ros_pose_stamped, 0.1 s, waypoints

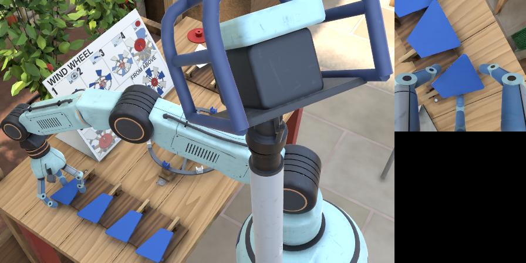R 551 206 48, -34 2 -94, 82 49 -29, 82, tips 0 -49 147, 42 24 146, -43 24 146. Base. Camera -193 621 1157, 37 -54 -75, -84 -55 -2
pose: {position: {x: 0.5505, y: 0.2061, z: 0.0480}, orientation: {x: -0.499, y: -0.849, z: 0.081, w: 0.155}}
gripper: {position: 0.0816}
thumb: {thumb_x: 0.0000, thumb_y: -0.0486, thumb_z: 0.1465}
index: {index_x: 0.0424, index_y: 0.0240, index_z: 0.1462}
middle: {middle_x: -0.0426, middle_y: 0.0244, middle_z: 0.1462}
base: {forward: 0.0000, left: 0.0000, turn_left: 0.000}

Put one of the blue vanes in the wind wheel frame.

pose: {position: {x: 0.5504, y: 0.2061, z: 0.0478}, orientation: {x: -0.501, y: -0.848, z: 0.076, w: 0.157}}
gripper: {position: 0.0755}
thumb: {thumb_x: 0.0000, thumb_y: -0.0436, thumb_z: 0.1465}
index: {index_x: 0.0374, index_y: 0.0221, index_z: 0.1462}
middle: {middle_x: -0.0375, middle_y: 0.0224, middle_z: 0.1462}
base: {forward: 0.0007, left: 0.0005, turn_left: -0.001}
